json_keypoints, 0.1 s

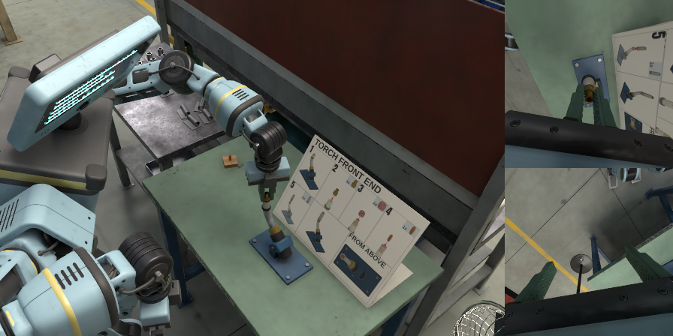R 278 -414 285, 0 0 -100, 0 100 0, 110. L 562 -42 198, 1 0 -100, 100 2 1, 15. Base. Camera 380 -843 1090, 13 71 -69, 99 -17 0
{"right": {"points": [278.1, -413.9, 405.5, 278.1, -478.8, 285.5, 278.1, -348.8, 285.5]}, "left": {"points": [561.4, -42.1, 318.0, 579.8, -42.1, 198.2, 544.6, -42.9, 197.9]}, "base": [0.0, 0.0, 0.000]}

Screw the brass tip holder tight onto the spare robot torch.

{"right": {"points": [278.0, -413.9, 405.5, 278.0, -478.9, 285.5, 278.1, -348.9, 285.5]}, "left": {"points": [561.4, -41.9, 318.1, 572.0, -44.8, 198.2, 552.3, -40.1, 198.0]}, "base": [-0.1, 0.2, 0.000]}
